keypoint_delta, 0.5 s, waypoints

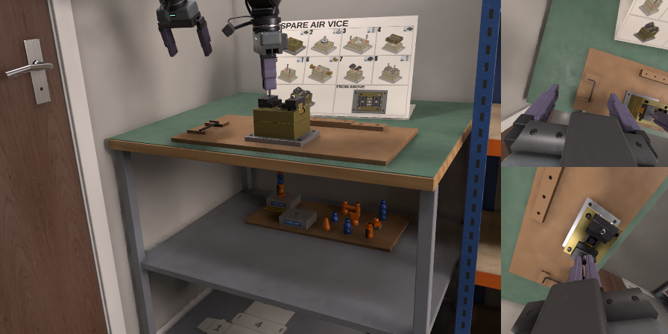R 33 197 1190, 1 100 0, 19 0 -98, 8. L -165 119 1326, 16 93 34, 91 0 -41, 94. Base. Camera 341, -2 32 95, 100 6 0

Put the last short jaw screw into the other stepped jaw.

R500513500501500492498500509 L500500500 B500500500
